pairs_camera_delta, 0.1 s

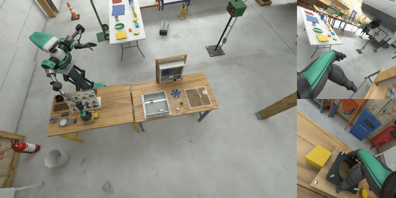R -839 234 1843, 12 43 90, 16 88 -44, 96, tips 15 -16 122, 21 110 123, 4 109 124, -13 108 121, -28 102 103. L -745 -711 1834, 89 37 26, -19 84 -51, 96, tips 15 12 123, 21 -106 124, 4 -106 125, -13 -107 122, -28 -104 102. Base. Camera 1757, -7 -45 -89

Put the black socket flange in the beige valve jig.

R: position x=+0 y=+3 z=+5 rotation rx=+0.0 ry=+0.0 rz=+0.1 grip=-1 thumb thumb_x=-1 thumb_y=+22 thumb_z=+5 index index_x=+0 index_y=-8 index_z=+3 middle middle_x=+0 middle_y=-6 middle_z=+1 ring ring_x=+1 ring_y=-6 ring_z=+2 little little_x=+0 little_y=+0 little_z=+0 | L: position x=+0 y=+0 z=+0 | base forward=+0 left=+0 turn_left=+0.0
